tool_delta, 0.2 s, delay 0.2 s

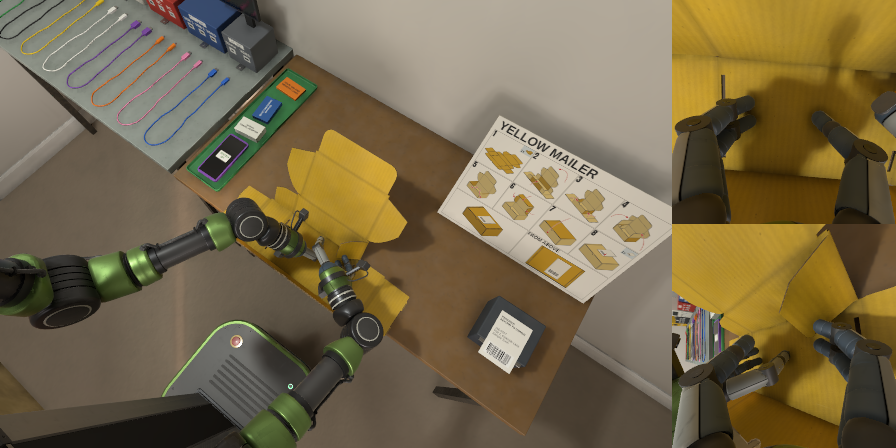R -25 896 288, -10 61 79, 60 67 -44, 65, tips 0 -42 146, 12 40 147, -12 41 147. L -107 935 324, 15 95 28, 80 5 -60, 62, tips 0 40 146, 12 -40 147, -12 -39 147. Base. Camera 1757, -1 93 38, 100 2 0

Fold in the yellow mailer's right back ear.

R498536462507483443499i500501499m500500500 L495500510502499500512t500512501i500500500m500501500 B500500500
